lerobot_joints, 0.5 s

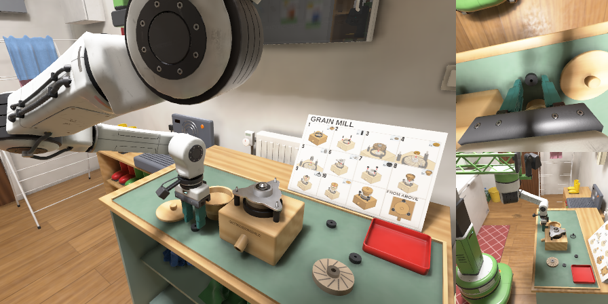R joints -108 73 118 108 -64 -69 -8, 570 267 46, 0 0 -100, 1 100 0, 40. Torso joints 427. Camera 149 -194 516, 73 57 -38, 61 -79 -3
{"j1.pos": -108.2, "j2.pos": 73.3, "j3.pos": 117.6, "j4.pos": 108.2, "j5.pos": -64.0, "j6.pos": -69.1, "j7.pos": -8.3, "grip.pos": 42, "t1.pos": 427.3}

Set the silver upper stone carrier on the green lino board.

{"j1.pos": -103.3, "j2.pos": 81.4, "j3.pos": 105.6, "j4.pos": 122.0, "j5.pos": -73.9, "j6.pos": -80.3, "j7.pos": -20.7, "grip.pos": 72, "t1.pos": 427.0}
